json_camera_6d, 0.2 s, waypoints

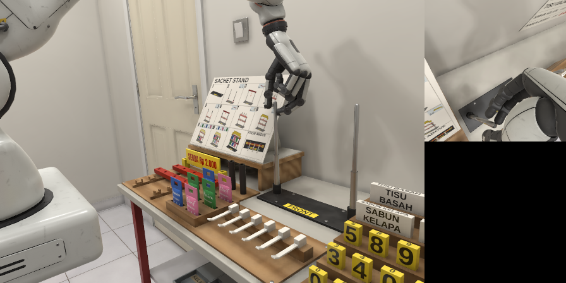R 181 -103 869, -32 86 39, 83 46 -33, 19, tips 21 47 177, 34 87 178, 9 87 178, -14 57 94, -30 55 84. Base. Camera 376, -7 -97 -22
{"arm": {"position": [0.181, -0.103, 0.869], "rotation": [0.460, -0.215, 0.862, 0.826, 0.459, -0.327], "gripper": 0.019, "thumb": [0.021, 0.047, 0.177], "index": [0.034, 0.087, 0.178], "middle": [0.009, 0.087, 0.178], "ring": [-0.014, 0.057, 0.094], "little": [-0.030, 0.055, 0.084]}, "base": [0.000, 0.000, 0.000]}

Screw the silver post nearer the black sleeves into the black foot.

{"arm": {"position": [0.181, -0.104, 0.870], "rotation": [0.041, -0.226, 0.973, 0.932, 0.361, 0.045], "gripper": 0.019, "thumb": [0.021, 0.046, 0.177], "index": [0.034, 0.087, 0.178], "middle": [0.009, 0.087, 0.179], "ring": [-0.014, 0.057, 0.094], "little": [-0.031, 0.056, 0.084]}, "base": [0.000, 0.000, 0.000]}
